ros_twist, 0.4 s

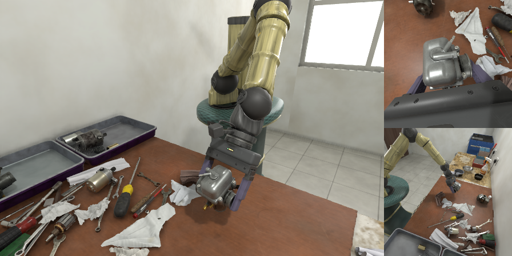R 569 283 85, 54 -9 -84, -7 -100 6, 88. Camera 924 500 437, -71 -57 -41, -61 79 -3

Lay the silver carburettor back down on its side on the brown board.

twist: {linear: {x: 0.002, y: 0.003, z: 0.012}, angular: {x: -0.06, y: 0.58, z: 0.74}}
gripper: {position: 0.070}
